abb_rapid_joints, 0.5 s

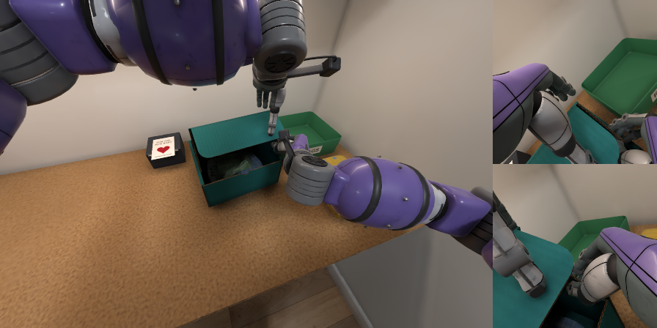R joints 90 43 -77 128 0 -88 153, 569 -87 156, 70 51 -50, 59 -80 0, 0, tips 15 42 123, 20 55 125, 4 55 124, -13 51 122. L joints 139 14 -96 96 64 -79 83, 573 -62 245, 10 -1 -99, -99 5 -10, 96, tips 15 13 122, 22 -101 126, 4 -101 125, -13 -102 122. Torso joints 364. Base. Head 0 46. Camera 186 0 465, 70 0 -72, 0 -100 0
T_ROB_R: MoveAbsJ [89.7,43.4,-77.5,127.6,0.4,-87.9,153.4], vmax, fine, tool0;
T_ROB_R: g_MoveTo 0.0;
T_ROB_R: Set_thumb [14.8,41.7,122.6];
T_ROB_R: Set_index [20.3,55.3,124.8];
T_ROB_R: Set_middle [4.1,54.6,124.0];
T_ROB_R: Set_ring [-13.0,51.3,122.0];
T_ROB_L: MoveAbsJ [138.7,13.8,-96.4,95.6,64.1,-78.7,83.3], vmax, fine, tool0;
T_ROB_L: g_MoveTo 96.0;
T_ROB_L: Set_thumb [14.7,12.9,122.4];
T_ROB_L: Set_index [21.5,-101.5,125.6];
T_ROB_L: Set_middle [3.8,-101.5,125.4];
T_ROB_L: Set_ring [-13.0,-101.8,121.9];
Set_torso [364.3];
Set_base [0.0,0.0,0.0];
Set_head [0.0,45.9];

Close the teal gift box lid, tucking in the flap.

T_ROB_R: MoveAbsJ [89.8,43.5,-77.4,127.8,0.6,-87.9,153.2], vmax, fine, tool0;
T_ROB_R: Set_thumb [17.7,61.7,113.6];
T_ROB_R: Set_index [19.8,41.4,118.9];
T_ROB_R: Set_middle [4.4,50.3,121.9];
T_ROB_R: Set_ring [-13.0,51.2,122.0];
T_ROB_L: MoveAbsJ [138.8,13.5,-99.1,95.5,61.6,-78.5,87.4], vmax, fine, tool0;
T_ROB_L: g_MoveTo 83.2;
T_ROB_L: Set_thumb [15.5,6.4,124.2];
T_ROB_L: Set_index [21.4,-101.3,125.6];
T_ROB_L: Set_middle [3.9,-101.8,125.4];
T_ROB_L: Set_ring [-13.0,-102.1,121.8];
Set_base [0.0,0.2,0.0];
Set_head [0.0,46.1];
